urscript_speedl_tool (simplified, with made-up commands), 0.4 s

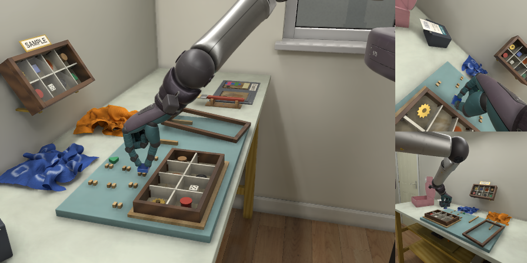R -122 390 710, -1 100 0, -99 -1 15, 0, tips 15 36 125, 16 57 126, 7 44 65, -10 42 58, -22 41 52. Base. Camera 1309, 0 41 91, 100 1 0

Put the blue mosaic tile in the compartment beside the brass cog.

speedl(in_tool([-0.010, -0.078, 0.074, 0.00, 0.01, 0.23]), a=5)
rq_move(255)
set_thumb([0.000, 0.000, 0.000])
set_index([0.000, 0.000, 0.000])
set_middle([0.000, 0.000, 0.000])
set_ring([0.000, 0.000, 0.000])
set_little([0.000, 0.000, 0.000])
set_base([0.000, 0.000, 0.000])
